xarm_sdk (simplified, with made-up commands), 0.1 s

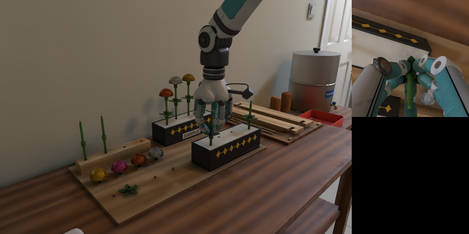R 571 -208 133, 0 0 -100, 82 57 0, 19, tips 0 -14 147, 16 -3 147, 10 17 147, -11 16 147, -19 -4 146. Base. Camera 278 477 441, 49 -80 -34, -86 -51 -2
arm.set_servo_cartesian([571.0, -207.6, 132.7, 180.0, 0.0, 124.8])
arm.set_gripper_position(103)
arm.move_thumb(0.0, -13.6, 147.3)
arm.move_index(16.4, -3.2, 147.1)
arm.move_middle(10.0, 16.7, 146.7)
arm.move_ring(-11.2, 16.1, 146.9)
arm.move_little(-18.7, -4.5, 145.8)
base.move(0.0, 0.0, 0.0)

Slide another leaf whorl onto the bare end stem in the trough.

arm.set_servo_cartesian([571.0, -207.6, 132.4, 180.0, 0.0, 124.8])
arm.set_gripper_position(23)
arm.move_thumb(0.0, -2.6, 140.3)
arm.move_index(0.4, -0.2, 138.1)
arm.move_middle(3.0, 3.7, 138.7)
arm.move_ring(-2.2, 3.1, 137.9)
arm.move_little(-5.7, -1.5, 138.8)
base.move(0.0, -0.1, 0.0)
